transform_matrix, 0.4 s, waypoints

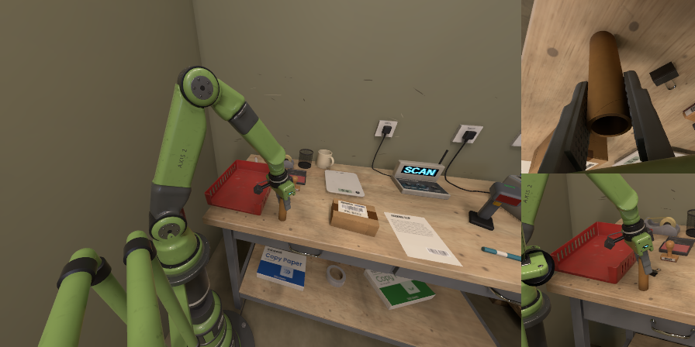R 382 -2 63, 26 0 -97, 0 100 0, 30. Camera 45 -402 511, 43 75 -51, 87 -50 0
matrix: -0.966 0.001 0.258 0.382 0.001 1.000 0.001 -0.002 -0.258 0.001 -0.966 0.063; gripper: 0.030

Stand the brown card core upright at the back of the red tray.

matrix: -0.966 0.001 0.259 0.382 0.001 1.000 0.000 -0.002 -0.259 0.001 -0.966 0.075; gripper: 0.025
